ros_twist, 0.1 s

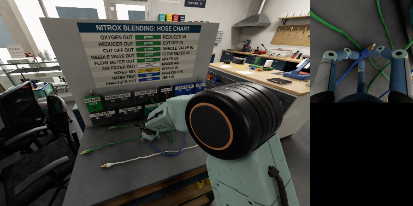R 559 61 11, 52 -12 -84, 23 -93 28, 19, tips 0 -15 133, 23 13 133, -10 6 133. Base. Head -17 32. Camera 69 183 562, 81 -25 -53, -30 -95 0

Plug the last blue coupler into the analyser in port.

twist: {linear: {x: 0.000, y: 0.000, z: 0.000}, angular: {x: 0.00, y: 0.00, z: 0.00}}
gripper: {position: 0.016}
thumb: {thumb_x: 0.000, thumb_y: 0.015, thumb_z: 0.000}
index: {index_x: 0.000, index_y: 0.000, index_z: 0.000}
middle: {middle_x: -0.037, middle_y: 0.023, middle_z: -0.009}
cmd_vel: {linear: {x: 0.000, y: 0.000}, angular: {z: 0.00}}
head: {pan: 0.00, tilt: 0.00}
